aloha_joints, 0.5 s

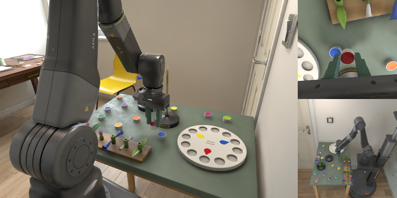R joints -9 32 110 1 38 8, 434 -3 869, 0 1 -100, 0 100 1, 32. Torso joints 435. Base. Camera -90 -311 1258, 77 48 -43, 51 -86 -3
[-0.160, 0.558, 1.916, 0.015, 0.668, 0.147, 0.29, 0.435, 0.000, 0.000, 0.000]

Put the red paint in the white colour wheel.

[0.160, 0.537, 1.928, 0.000, 0.678, -0.162, 0.26, 0.435, 0.000, 0.000, 0.000]
